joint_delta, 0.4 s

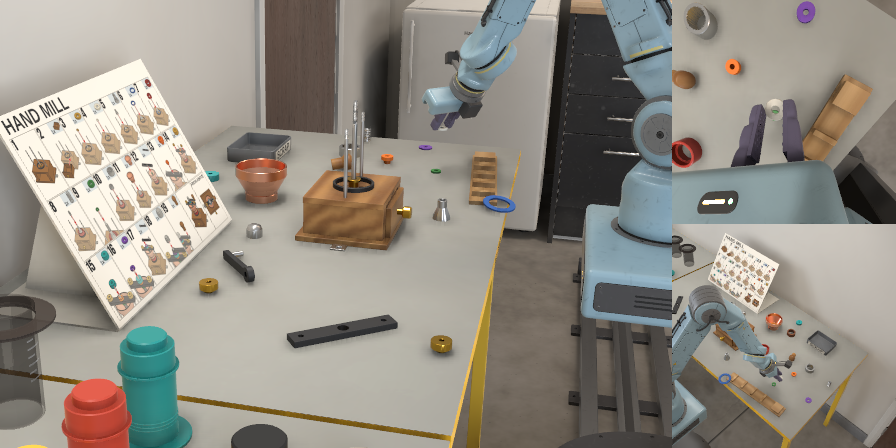R joints 29 24 2 132 -137 19 -37, 461 -257 856, 40 -43 -81, -72 -69 1, 21. Torso joints 427. Base. Camera 232 1560 1312, 23 -91 -35, -97 -25 2

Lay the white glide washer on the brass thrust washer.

R414419515527530424440480
